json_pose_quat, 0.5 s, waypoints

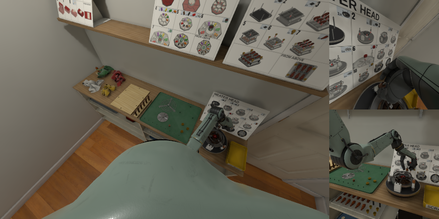R 447 -496 989, 0 0 -100, -15 -99 0, 26, tips 19 33 148, 31 79 150, 8 79 150, -13 48 80. Base. Camera 101 -7 1807, 56 -5 -83, -10 -100 0
{"arm": {"position": [0.447, -0.496, 0.989], "rotation": [0.000, -0.997, 0.076, -0.002], "gripper": 0.026, "thumb": [0.019, 0.033, 0.148], "index": [0.031, 0.079, 0.150], "middle": [0.008, 0.079, 0.150], "ring": [-0.013, 0.048, 0.080]}, "base": [0.000, 0.000, 0.000]}

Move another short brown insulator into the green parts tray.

{"arm": {"position": [0.447, -0.497, 0.989], "gripper": 0.013, "thumb": [0.020, 0.040, 0.148], "index": [0.031, 0.071, 0.150], "middle": [0.008, 0.070, 0.150]}}
